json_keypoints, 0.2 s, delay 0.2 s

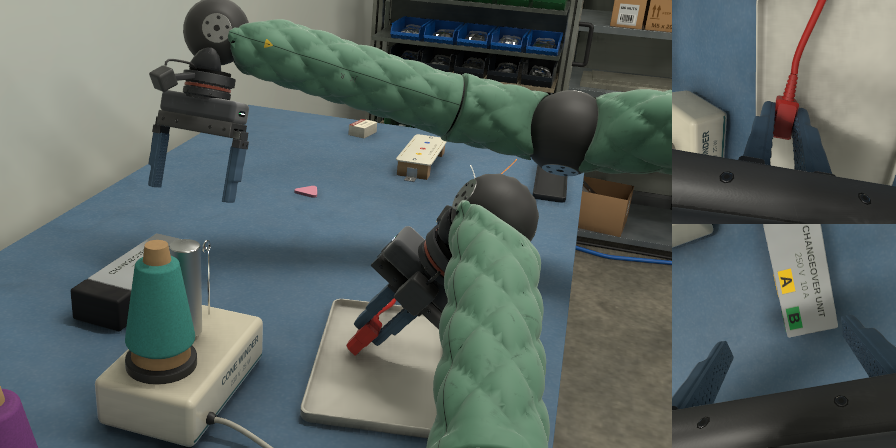R 1005 -392 131, 7 33 -94, 98 -19 0, 103. L 729 -241 44, 57 -14 -81, -80 13 -59, 18. Camera 647 565 529, 15 -90 -40, -98 -19 5
{"right": {"points": [997.2, -431.5, 244.2, 944.8, -380.6, 130.8, 1065.8, -404.0, 131.4]}, "left": {"points": [660.3, -223.7, 141.3, 713.6, -238.3, 33.2, 743.7, -243.3, 55.2]}}

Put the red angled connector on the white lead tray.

{"right": {"points": [987.9, -442.8, 254.3, 934.9, -391.7, 141.2, 1056.0, -415.0, 141.2]}, "left": {"points": [660.7, -222.5, 136.3, 720.9, -238.4, 33.2, 737.2, -241.1, 45.1]}}
